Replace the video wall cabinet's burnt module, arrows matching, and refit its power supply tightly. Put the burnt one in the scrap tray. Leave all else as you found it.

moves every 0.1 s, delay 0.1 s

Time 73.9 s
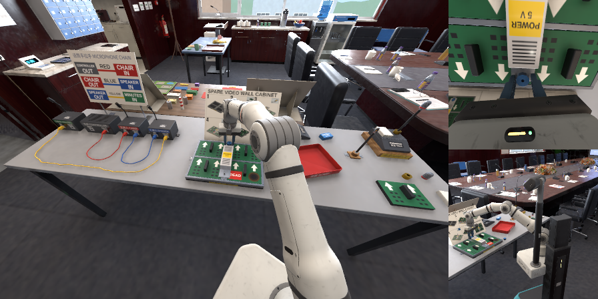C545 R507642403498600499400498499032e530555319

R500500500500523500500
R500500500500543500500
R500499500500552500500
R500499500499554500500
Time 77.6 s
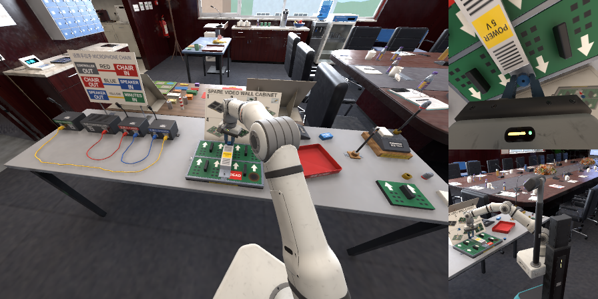C545 R507641403499600499404499527027e530555319

R500499501500468501500
R500498501500489500500
hold
hold
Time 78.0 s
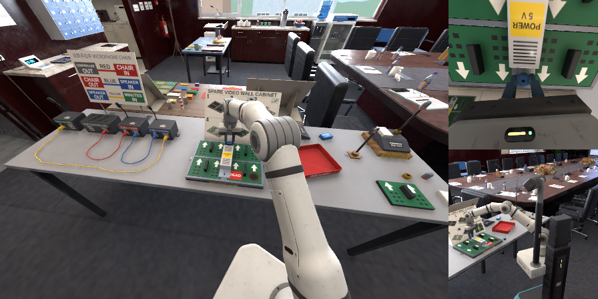C545 R507641403498600498400498499027e531555319

hold
R500492501
R500484500500503500500
R501475499501515500500
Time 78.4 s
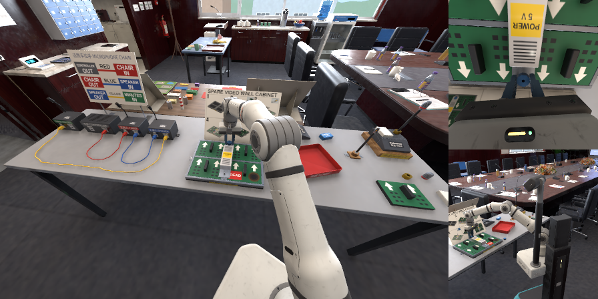C545 R508639403498600498400498499027e531554318

R506471495501528500500
R519479482500538500500
R531490471499544500500
R537497465499546500500
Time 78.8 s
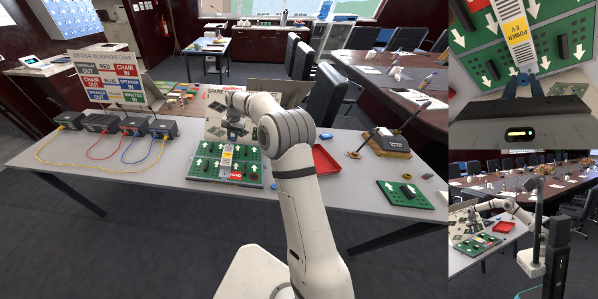C545 R515629396498600499414499551027e535543310

R539499464500546500500
R539500463500546499500
R539499463499546499500
R539499464499546500500
